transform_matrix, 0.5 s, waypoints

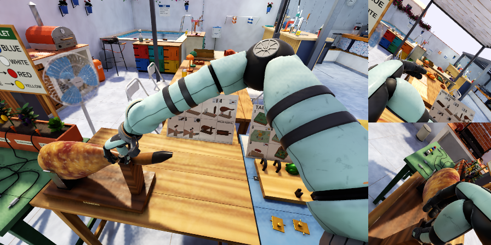R 471 40 284, 0 0 -100, 50 87 0, 28, tips 13 19 105, 18 60 105, 4 60 105. L 566 310 458, -7 -100 -6, -100 7 -6, 81, tips 12 18 99, 18 -97 100, 4 -98 101. Base. Head -21 34. Camera 97 -26 677, 75 -30 -59, -36 -93 2
right matrix: -0.868 0.497 0.003 0.471 0.497 0.868 -0.002 0.040 -0.004 0.000 -1.000 0.284; gripper: 0.028; thumb: 0.013 0.019 0.105; index: 0.018 0.060 0.105; middle: 0.004 0.060 0.105
left matrix: -0.065 -0.996 -0.065 0.566 -0.054 0.069 -0.996 0.310 0.996 -0.062 -0.058 0.458; gripper: 0.081; thumb: 0.012 0.018 0.099; index: 0.018 -0.097 0.100; middle: 0.004 -0.098 0.101
base: 0.000 0.000 0.000
head: -0.367 0.592

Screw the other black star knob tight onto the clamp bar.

right matrix: -0.870 0.493 -0.003 0.498 0.493 0.870 0.007 0.032 0.006 0.005 -1.000 0.282; gripper: 0.027; thumb: 0.014 0.020 0.104; index: 0.018 0.059 0.105; middle: 0.004 0.059 0.105
left matrix: -0.064 -0.996 -0.066 0.571 -0.055 0.069 -0.996 0.306 0.996 -0.060 -0.060 0.456; index: 0.018 -0.098 0.099; middle: 0.002 -0.098 0.101
base: 0.000 0.000 0.001
head: -0.368 0.594
